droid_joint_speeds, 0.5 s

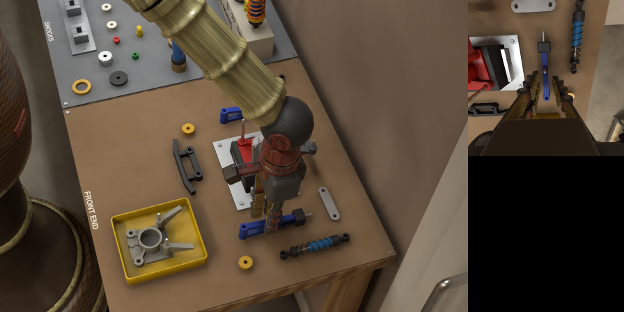R joints 11 46 26 63 -2 47 -37, 720 -144 48, -5 -2 -100, 45 -89 -1, 26. Torso joints 341. Camera 738 -822 1191, -7 57 -82, 99 15 2

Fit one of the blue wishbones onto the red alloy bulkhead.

[0.00, 0.05, 0.02, -0.02, -0.01, -0.05, 0.00, 0.95, 0.000]
